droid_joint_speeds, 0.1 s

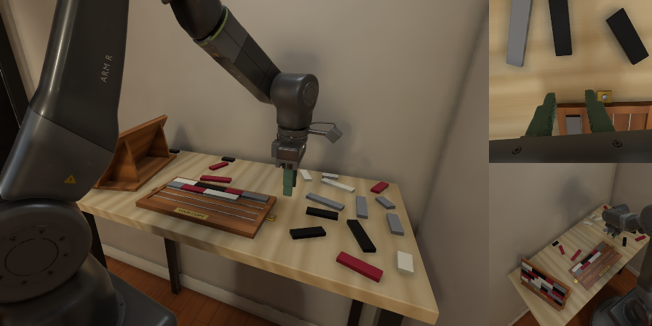R joints 16 33 92 2 52 64, 497 -187 68, 7 1 -100, -99 -14 -7, 35. Torso joints 408. Base. Camera -20 -364 342, 80 47 -37, 51 -86 0

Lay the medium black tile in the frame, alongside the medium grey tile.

[0.33, 0.35, -0.54, -0.11, 0.31, -0.22, 0.68, 0.000, 0.000, 0.000, 0.00]
